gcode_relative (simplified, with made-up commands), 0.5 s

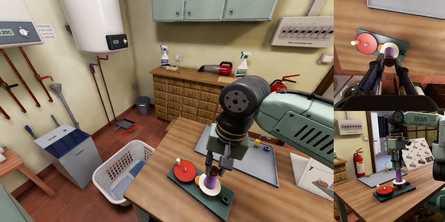R 494 20 995, 0 0 -100, 10 -99 0, 25. Base. Camera 234 43 1353, 72 40 -57, 49 -87 0

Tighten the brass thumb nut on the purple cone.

G91 G1 X0.0 Y0.0 Z-1.1 A0.0 B-0.2 C-47.9 S21.5
